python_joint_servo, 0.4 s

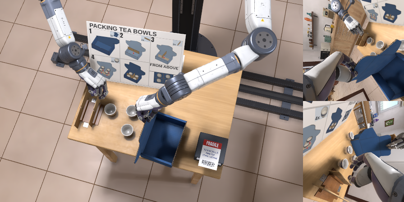R joints 72 75 -104 99 -56 20 78, 528 -348 119, 52 -8 -85, 14 99 0, 22, tips 15 28 124, 24 65 125, 6 65 125, -10 40 66, -22 39 59. L joints 80 9 -80 67 87 -53 -62, 655 -105 269, 50 -5 -86, 25 96 9, 0, tips 15 -40 124, 24 -53 125, 6 -52 125, -10 -42 56, -22 -42 51. Torso joints 793. Base. Camera 1000 18 1478, -32 -9 -94, -12 99 -5
right.servo_j([1.253, 1.309, -1.808, 1.731, -0.978, 0.348, 1.356])
right.gripper.move(0.022)
right.move_thumb(0.015, 0.028, 0.124)
right.move_index(0.024, 0.065, 0.125)
right.move_middle(0.006, 0.065, 0.125)
right.move_ring(-0.010, 0.040, 0.066)
right.move_little(-0.022, 0.039, 0.059)
left.servo_j([1.391, 0.157, -1.389, 1.171, 1.511, -0.924, -1.084])
left.gripper.move(0.000)
left.move_thumb(0.015, -0.040, 0.124)
left.move_index(0.024, -0.053, 0.125)
left.move_middle(0.006, -0.052, 0.125)
left.move_ring(-0.010, -0.042, 0.056)
left.move_little(-0.022, -0.042, 0.051)
torso.move(0.793)
base.move(0.000, 0.000, 0.000)

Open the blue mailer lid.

right.servo_j([1.252, 1.309, -1.808, 1.731, -0.977, 0.348, 1.355])
right.move_little(-0.021, 0.040, 0.059)
left.servo_j([1.450, 0.091, -1.490, 1.118, 1.265, -0.854, -0.537])
left.move_thumb(0.018, -0.064, 0.113)
left.move_index(0.021, -0.042, 0.120)
left.move_middle(0.005, -0.040, 0.118)
left.move_ring(-0.010, -0.042, 0.057)
left.move_little(-0.021, -0.041, 0.052)
